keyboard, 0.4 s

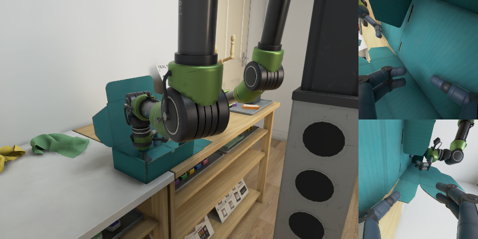R 5 365 995, -77 3 -64, 17 -95 -26, 70, tips 0 -44 144, 12 43 145, -12 43 145. L -108 412 831, 12 74 66, -14 67 -73, 41, tips 0 30 129, 12 -29 131, -12 -29 130. Base. Camera 436, 0 32 95, 100 1 0

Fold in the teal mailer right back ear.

R> a26 f4 s14 i3 j2 x1 L> z18
